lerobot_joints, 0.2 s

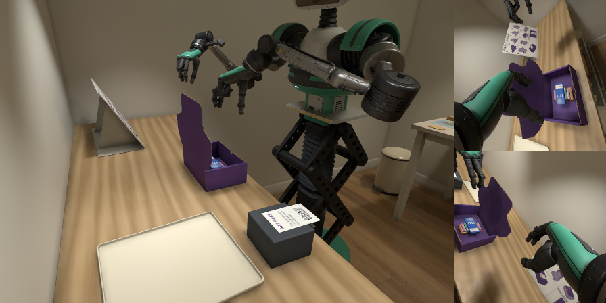R joints 16 53 13 119 78 -77 -11, 465 -287 299, 22 18 -96, 79 54 28, 39, tips 14 20 125, 24 74 126, 6 74 125, -9 40 66, -22 39 60. L joints 68 50 -59 124 68 -67 0, 443 53 259, 25 3 -97, -43 90 -8, 81, tips 15 2 126, 23 -92 126, 6 -96 125, -10 -40 66, -21 -39 60. Torso joints 320. Base. Camera 830 833 475, -40 -83 -39, -90 44 1
{"right_j1.pos": 16.0, "right_j2.pos": 53.0, "right_j3.pos": 12.5, "right_j4.pos": 119.1, "right_j5.pos": 78.1, "right_j6.pos": -76.6, "right_j7.pos": -10.6, "right_grip.pos": 40, "right_thumb_x.pos": 14.4, "right_thumb_y.pos": 20.4, "right_thumb_z.pos": 124.8, "right_index_x.pos": 23.8, "right_index_y.pos": 73.5, "right_index_z.pos": 125.7, "right_middle_x.pos": 6.0, "right_middle_y.pos": 74.3, "right_middle_z.pos": 125.3, "right_ring_x.pos": -9.5, "right_ring_y.pos": 40.1, "right_ring_z.pos": 65.9, "right_little_x.pos": -21.5, "right_little_y.pos": 39.2, "right_little_z.pos": 59.5, "left_j1.pos": 67.6, "left_j2.pos": 49.8, "left_j3.pos": -59.0, "left_j4.pos": 123.6, "left_j5.pos": 67.7, "left_j6.pos": -66.6, "left_j7.pos": 0.2, "left_grip.pos": 84, "left_thumb_x.pos": 14.8, "left_thumb_y.pos": 1.9, "left_thumb_z.pos": 125.7, "left_index_x.pos": 23.2, "left_index_y.pos": -92.2, "left_index_z.pos": 126.4, "left_middle_x.pos": 6.0, "left_middle_y.pos": -95.6, "left_middle_z.pos": 125.4, "left_ring_x.pos": -9.9, "left_ring_y.pos": -40.2, "left_ring_z.pos": 66.5, "left_little_x.pos": -21.4, "left_little_y.pos": -38.7, "left_little_z.pos": 60.0, "t1.pos": 319.9, "forward.pos": 0.0, "left.pos": 0.0, "turn_left.pos": 0.0}

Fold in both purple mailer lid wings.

{"right_j1.pos": 20.5, "right_j2.pos": 53.3, "right_j3.pos": 5.5, "right_j4.pos": 122.2, "right_j5.pos": 70.6, "right_j6.pos": -74.7, "right_j7.pos": -0.6, "right_grip.pos": 41, "right_thumb_x.pos": 14.6, "right_thumb_y.pos": 20.0, "right_thumb_z.pos": 124.9, "right_index_x.pos": 23.8, "right_index_y.pos": 73.7, "right_index_z.pos": 125.7, "right_middle_x.pos": 6.0, "right_middle_y.pos": 74.6, "right_middle_z.pos": 125.3, "right_ring_x.pos": -9.5, "right_ring_y.pos": 40.1, "right_ring_z.pos": 65.7, "right_little_x.pos": -21.2, "right_little_y.pos": 39.0, "right_little_z.pos": 59.6, "left_j1.pos": 62.8, "left_j2.pos": 55.7, "left_j3.pos": -59.4, "left_j4.pos": 127.3, "left_j5.pos": 66.2, "left_j6.pos": -58.7, "left_j7.pos": -9.4, "left_grip.pos": 72, "left_thumb_x.pos": 14.8, "left_thumb_y.pos": -2.9, "left_thumb_z.pos": 124.2, "left_index_x.pos": 23.3, "left_index_y.pos": -86.2, "left_index_z.pos": 125.5, "left_middle_x.pos": 6.0, "left_middle_y.pos": -83.6, "left_middle_z.pos": 125.4, "left_ring_x.pos": -10.0, "left_ring_y.pos": -40.2, "left_ring_z.pos": 66.4, "left_little_x.pos": -20.7, "left_little_y.pos": -38.7, "left_little_z.pos": 59.5, "t1.pos": 320.0, "forward.pos": 0.0, "left.pos": 0.0, "turn_left.pos": 0.0}
